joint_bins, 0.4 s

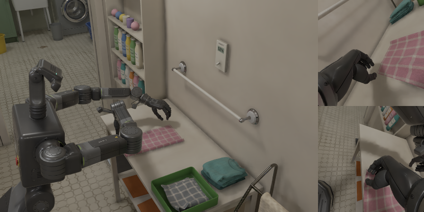R joints 92 -6 -91 78 74 -61 30, 443 207 791, -16 -9 -98, 52 84 -17, 21, tips 15 28 125, 21 65 126, 4 65 125, -12 66 121, -28 67 109. L joints 82 37 -77 53 122 -33 -60, 739 227 794, 35 -21 -91, -62 67 -40, 22, tips 15 -28 125, 21 -65 125, 4 -65 125, -12 -66 122, -27 -68 109. Torso joints 184. Base. Camera 1 -1249 1841, 37 78 -50, 90 -44 -2

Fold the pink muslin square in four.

134 169 126 179 104 133 168 57 128 128 128 128 128 128 128 128 128 128 128 128 128 128 128 152 141 97 158 102 127 191 59 128 128 128 128 128 128 128 128 128 128 128 128 128 128 128 128 128 128 128
